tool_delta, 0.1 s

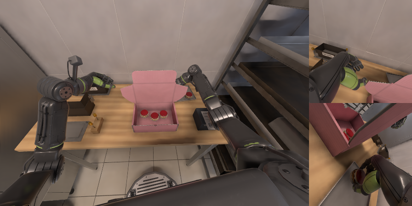R 104 510 517, -19 96 21, -93 -11 -36, 30, tips 15 15 124, 15 76 125, 6 44 67, -10 40 60, -21 39 54. L -216 324 412, 67 64 38, 50 0 -87, 28, tips 15 -25 124, 21 -69 125, 4 -68 125, -12 -69 122, -28 -71 109. Base. Head -11 49. Camera 555, 0 75 66, 100 0 0

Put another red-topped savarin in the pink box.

R495494458499500501485t500507500i501494499m500500498r500500500l500501499 L500500500500500500501t500499500i500500500m500500500r500499500l500500500 B500500500 E501500
